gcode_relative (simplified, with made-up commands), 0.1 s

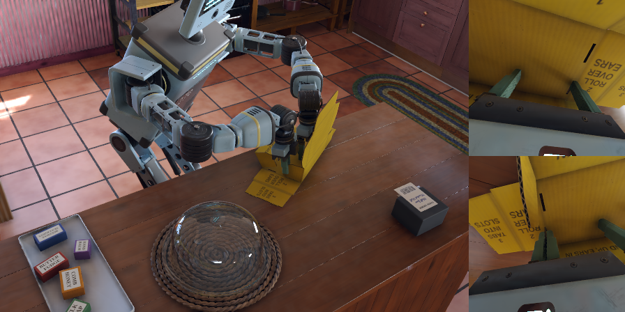R 565 -136 37, 18 1 -98, 0 100 1, 3. L 581 34 16, 12 0 -99, 2 100 0, 99. Base. Camera 936 -1363 1104, -33 71 -63, 89 45 5

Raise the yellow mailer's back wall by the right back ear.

T1 G91 G1 X0.0 Y0.0 Z0.0 A0.0 B0.0 C0.0 S4.9
T2 G91 G1 X0.0 Y0.0 Z0.0 A0.0 B0.0 C0.0 S100.0
